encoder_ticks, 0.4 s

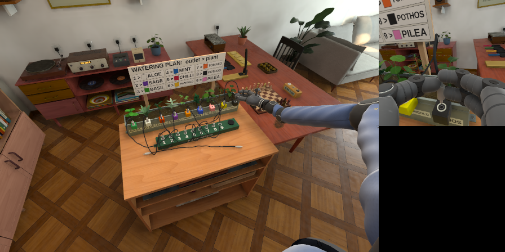R joints 69 49 -116 58 35 14 -164, 1070 -497 194, 87 46 -19, 43 -88 -17, 0, tips 0 -14 159, 15 3 159, -15 13 161. Torso joints 904. Base. Camera 138 -21 920, 68 -9 -73, -14 -99 0
2831,2608,723,2703,2441,2207,184,0,0,-14,159,15,3,159,-15,13,161,904,0,0,2048

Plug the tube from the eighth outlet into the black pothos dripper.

2773,2568,754,2631,2528,2209,168,0,0,1,149,15,-7,152,-15,-1,153,904,0,0,2048
